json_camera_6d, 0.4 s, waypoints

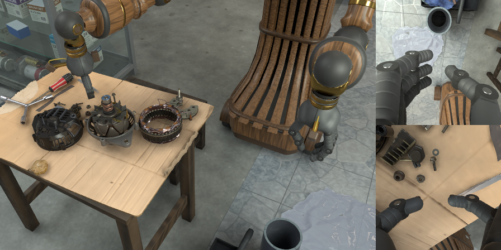R -314 -109 1157, 2 69 73, -41 -66 63, 32, tips 0 -30 129, 23 100 132, 0 20 131, -23 103 129. L 301 56 910, 2 73 68, -88 -31 37, 18, tips 0 19 145, 23 -17 146, 0 -17 146, -23 -17 146. Camera 1242, -2 -73 -68
{"right": {"position": [-0.314, -0.109, 1.157], "rotation": [-0.911, 0.313, -0.268, -0.411, -0.656, 0.633], "gripper": 0.032, "thumb": [0.000, -0.030, 0.129], "index": [0.023, 0.100, 0.132], "middle": [0.000, 0.020, 0.131], "ring": [-0.023, 0.103, 0.129]}, "left": {"position": [0.301, 0.056, 0.910], "rotation": [-0.480, 0.602, -0.638, -0.877, -0.312, 0.365], "gripper": 0.018, "thumb": [0.000, 0.019, 0.145], "index": [0.023, -0.017, 0.146], "middle": [0.000, -0.017, 0.146], "ring": [-0.023, -0.017, 0.146]}}

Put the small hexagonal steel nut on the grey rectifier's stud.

{"right": {"position": [-0.314, -0.093, 1.150], "rotation": [-0.768, 0.474, -0.430, -0.639, -0.539, 0.548], "gripper": 0.019, "thumb": [0.000, -0.019, 0.129], "index": [0.023, 0.103, 0.129], "middle": [0.000, 0.017, 0.131], "ring": [-0.023, 0.103, 0.129]}, "left": {"position": [0.301, 0.056, 0.911], "rotation": [-0.480, 0.602, -0.638, -0.877, -0.312, 0.365], "gripper": 0.018, "thumb": [0.000, 0.020, 0.145], "index": [0.023, -0.017, 0.146], "middle": [0.000, -0.017, 0.146], "ring": [-0.023, -0.017, 0.146]}}
